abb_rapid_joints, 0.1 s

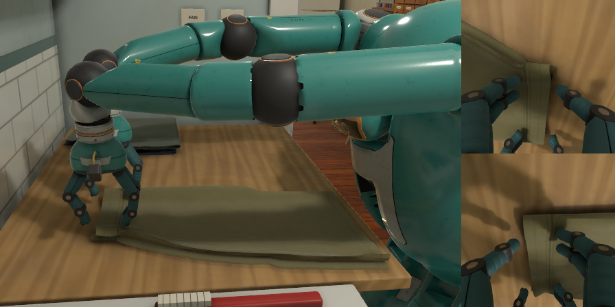R joints 105 21 -97 32 -64 78 29, 632 -57 38, -3 8 -100, -100 -1 3, 53, tips 0 -36 145, 12 34 147, -12 34 147. L joints 98 22 -70 35 -91 86 34, 630 64 38, -3 -7 -100, 100 1 -3, 52, tips 0 35 146, 12 -34 147, -12 -34 147. Torso joints 458. Base. Camera 512 813 412, -12 -94 -33, -99 12 2
T_ROB_R: MoveAbsJ [105.4,20.8,-97.2,32.2,-63.9,78.1,29.0], vmax, fine, tool0;
T_ROB_R: g_MoveTo 52.8;
T_ROB_R: Set_thumb [0.0,-35.7,145.4];
T_ROB_R: Set_index [11.5,34.3,146.8];
T_ROB_R: Set_middle [-11.5,34.2,146.7];
T_ROB_L: MoveAbsJ [97.8,21.9,-70.1,35.5,-90.9,86.2,33.5], vmax, fine, tool0;
T_ROB_L: g_MoveTo 52.4;
T_ROB_L: Set_thumb [0.0,35.4,145.7];
T_ROB_L: Set_index [11.5,-33.9,147.0];
T_ROB_L: Set_middle [-11.5,-34.4,147.0];
Set_torso [458.2];
Set_base [0.0,0.0,0.0];

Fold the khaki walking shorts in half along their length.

T_ROB_R: MoveAbsJ [104.0,17.4,-96.9,25.2,-63.7,79.6,25.7], vmax, fine, tool0;
T_ROB_R: g_MoveTo 53.0;
T_ROB_R: Set_thumb [0.0,-36.0,145.5];
T_ROB_R: Set_index [11.5,33.9,146.8];
T_ROB_R: Set_middle [-11.5,34.5,146.8];
T_ROB_L: MoveAbsJ [98.1,18.5,-70.3,28.1,-90.6,86.3,29.1], vmax, fine, tool0;
T_ROB_L: g_MoveTo 52.7;
T_ROB_L: Set_thumb [0.0,35.7,145.7];
T_ROB_L: Set_index [11.5,-34.2,147.0];
T_ROB_L: Set_middle [-11.5,-34.0,147.0];
Set_base [0.2,0.2,0.0];
